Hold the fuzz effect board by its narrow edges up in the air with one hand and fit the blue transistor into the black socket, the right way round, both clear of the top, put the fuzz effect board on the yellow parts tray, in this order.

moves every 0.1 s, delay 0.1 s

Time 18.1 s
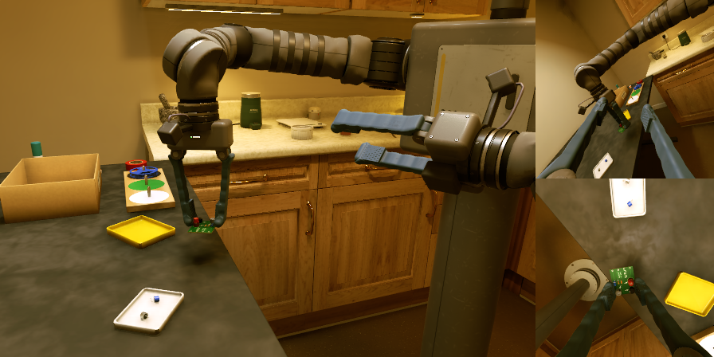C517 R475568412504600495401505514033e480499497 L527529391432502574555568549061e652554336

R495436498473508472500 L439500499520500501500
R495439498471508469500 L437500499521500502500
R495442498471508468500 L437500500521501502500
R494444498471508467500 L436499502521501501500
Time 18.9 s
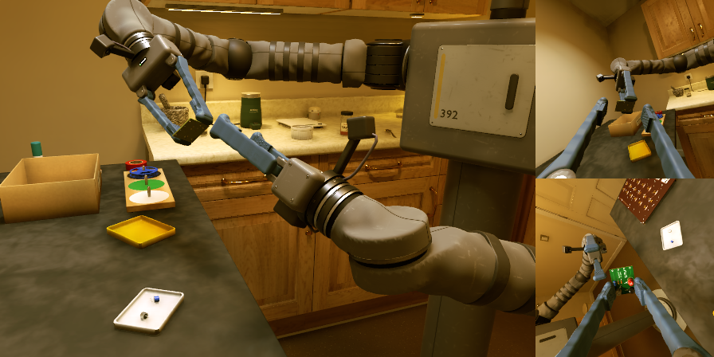C517 R472529410557557441431573504033e480506517 L487528392436468570556543571061e612565357

R511480483486503481500 L473490518
R514493482 L482491515501499500500
R512501487 L490495510
L495497505
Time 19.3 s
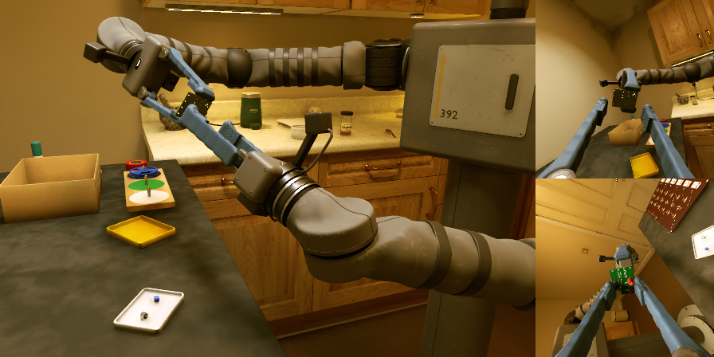C517 R475522405564535432448585494033e480512517 L478525397436464568556540573061e601563364

hold
hold
hold
L496497504500500500495
L492495508
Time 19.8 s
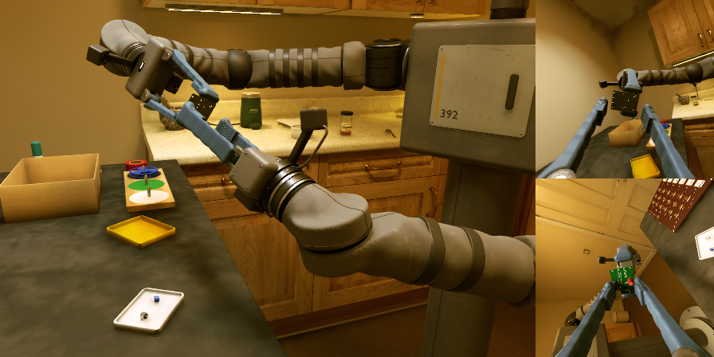C517 R476523404564534431448585494033e480513517 L477525398436464568556540573061e600563365

L490494510
L492496509
R500500500499500500500 L495498506
hold
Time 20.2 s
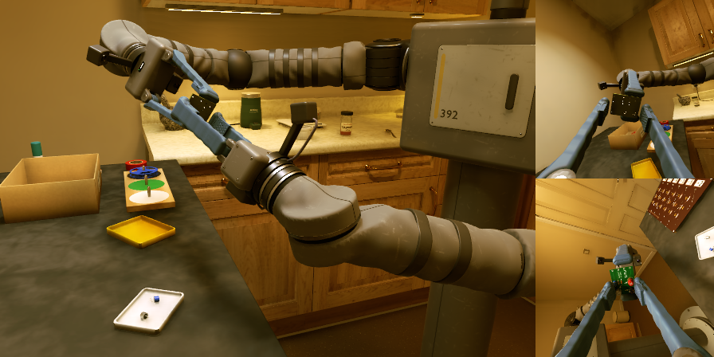C517 R476523404564534432448585494033e480513517 L474523401436464568556540573056e598561367

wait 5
L500500500500500500491
hold
hold
hold
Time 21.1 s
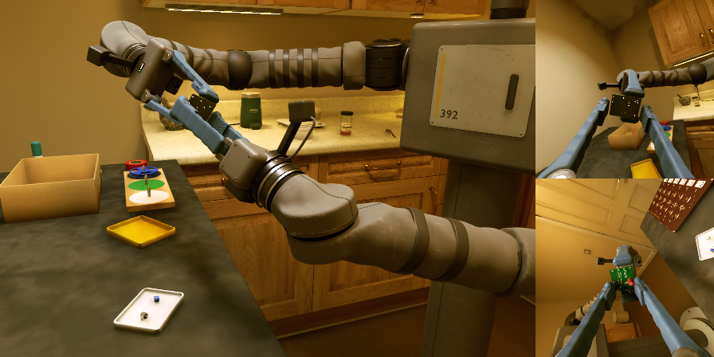C517 R476523404564534431448585493033e480513517 L474523401436464568556540573055e597561367

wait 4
R500500500500500500510 L500500500500500500490
R500500500500500500509 L500500500500500500490
L500500500500500500490
hold
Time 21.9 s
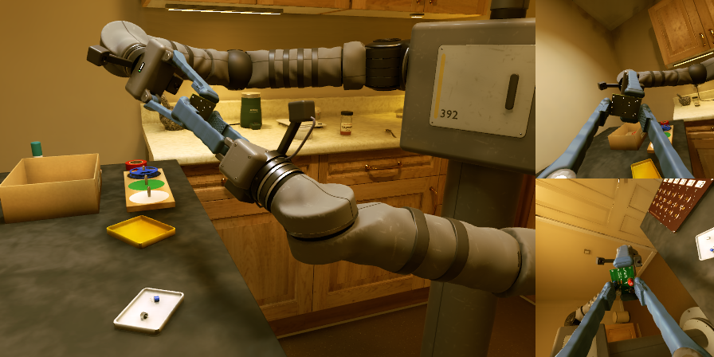C517 R476523404564534431448585493040e480513517 L474523401436464568556540573049e597561367

R500500499
hold
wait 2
R493497508 L505501495502502498500
R485494515501500501500 L511502489505503495500
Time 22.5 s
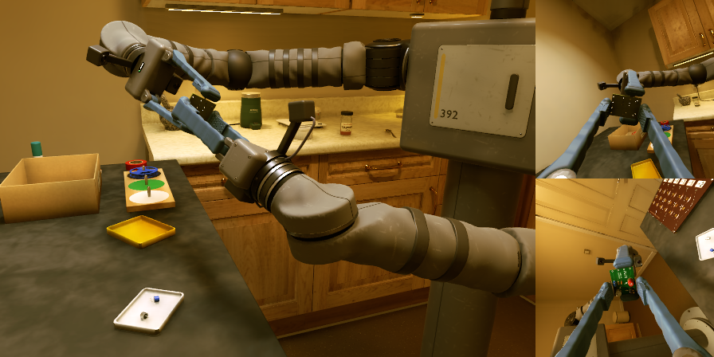C517 R476523404564534431448585493042e480513517 L474523401436464568556540573049e597561367

R474494522502499506500 L518502481510506489500
R468499521504497512500 L524501476515508483500
R470514505508494522500 L528500472520511478500
R478530487512491530500 L531500469523512476500
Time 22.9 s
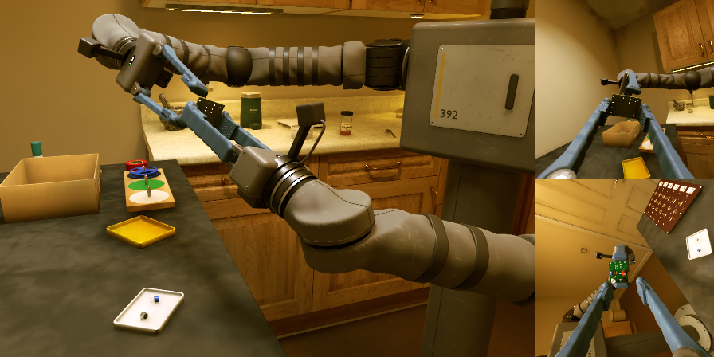C517 R469522409563538432444582494042e480510517 L479523397436464568563527573049e602562363

R486543470515488536500 L532499468524513475500
R491549462516485538500 L532499467524513474500
R494551458517483538500 L532498468524514474500
R495552456518482537500 L532498468525514473500
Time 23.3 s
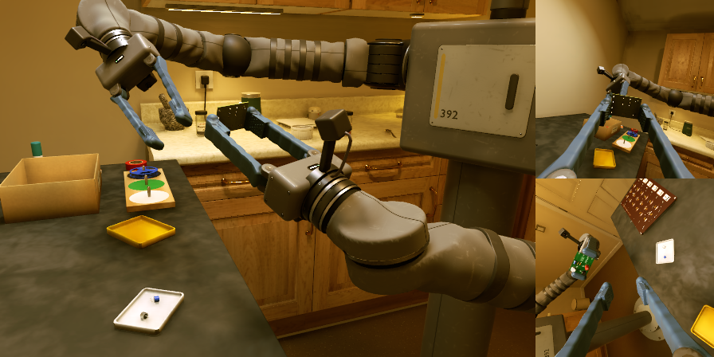C517 R464533403551567447419559495042e479503504 L489523386435464567575489566049e612562355

R496554455520481536500 L532498468525514473500
R497555455521480535500 L532499468525513473500
R497558455522479533500 L532499468525513474500
R497561458523479530500 L532499469524513474500e533486477
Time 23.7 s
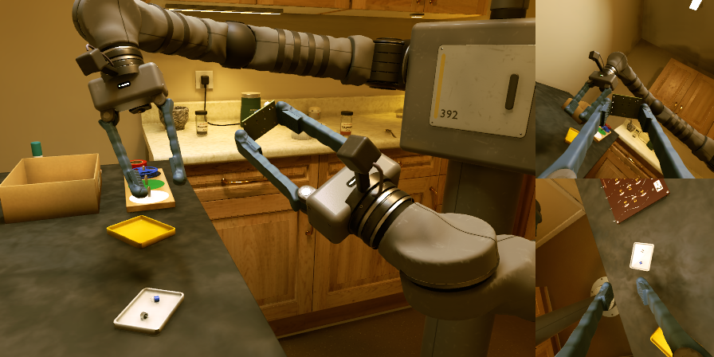C517 R462551388528592472404525485042e483498481 L499523376435465567574449545049e623560347

R497562465519483524500 L529498472522512476500e530485480
R498560475514488517500 L526498474520511479500e526486483
R499550486508493510500 L520499481515508484500
R500539493 L515500486511506488500
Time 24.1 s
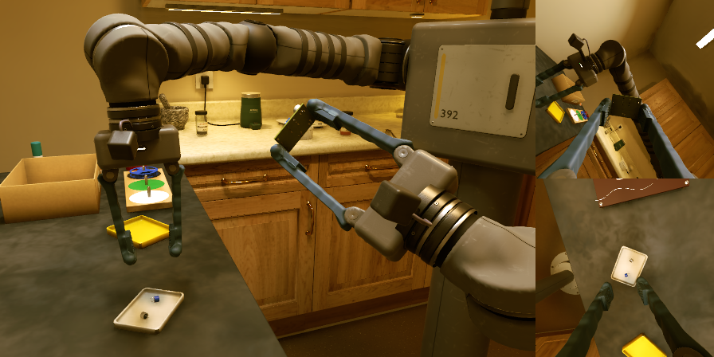C517 R462570377504600496405503468042e493501455 L509522366434465567560422518049e633556340

R500523497 L509499492507504493500
L504500496
hold
hold
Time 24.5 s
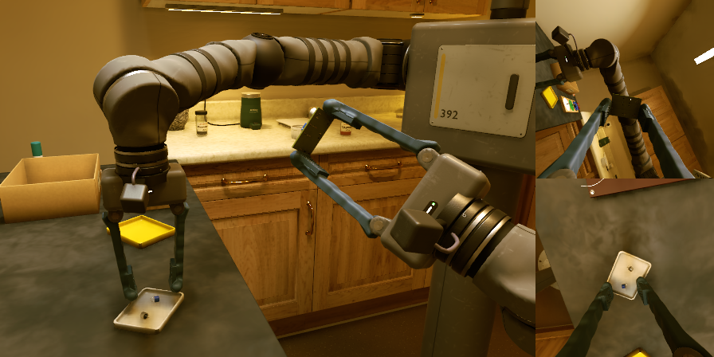C517 R461580375500600500406500465042e496506450 L513522363434465567552415507049e637554338

hold
R500503500500499500475
R500505500500498500500
R500506500
R500506500500498500500
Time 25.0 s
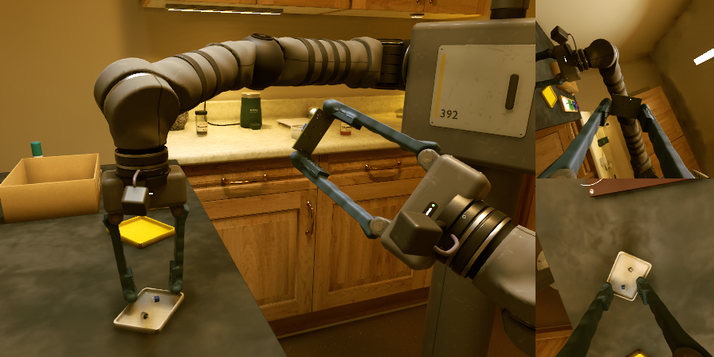C517 R461581375500600500406500465042e496506451 L513522363434465567552415506049e637554338

R501507500
R501508500
R500508500
R500508500
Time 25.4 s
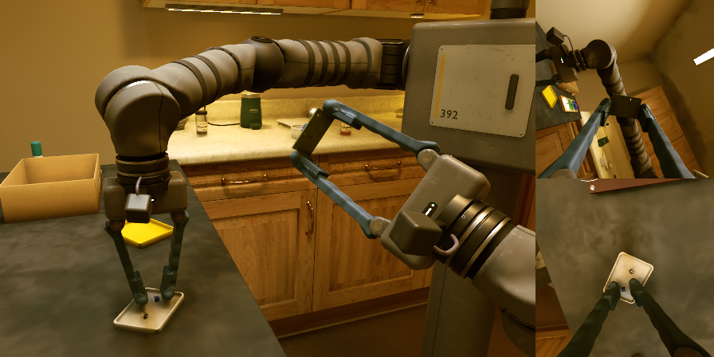C517 R462583375500600500407500463017e496507450 L513522363434465567552415506049e637554338

R500506500
R500505500
hold
hold
